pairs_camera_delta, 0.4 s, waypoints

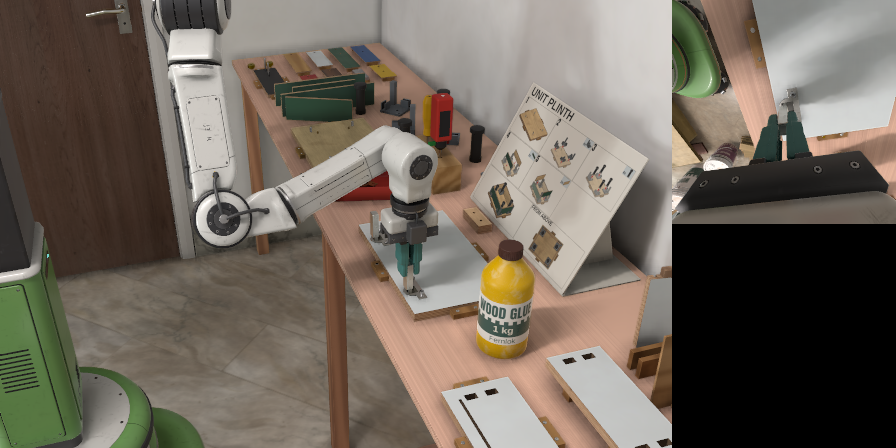R 136 80 1442, 3 86 51, 96 -18 23, 13. Camera 864, -3 -86 -51

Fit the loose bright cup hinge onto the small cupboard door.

position x=-1 y=+1 z=+1 rotation rx=+0.1 ry=-0.2 rz=+0.4 grip=+23
